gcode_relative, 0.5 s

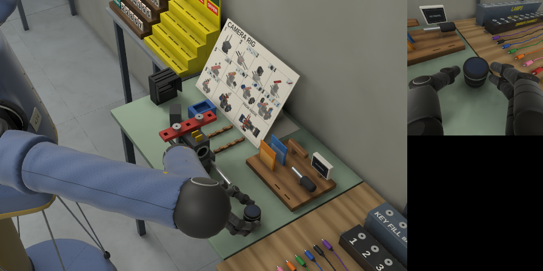R 727 -274 51, 84 -14 -52, -17 -99 0, 64, tips 0 -44 177, 15 42 178, -15 43 178. Base. Camera 406 -1204 1342, 14 70 -70, 98 -20 -1

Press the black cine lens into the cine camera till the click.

G91 G1 X-0.4 Y2.1 Z1.0 A0.0 B0.0 C0.0 S64.3
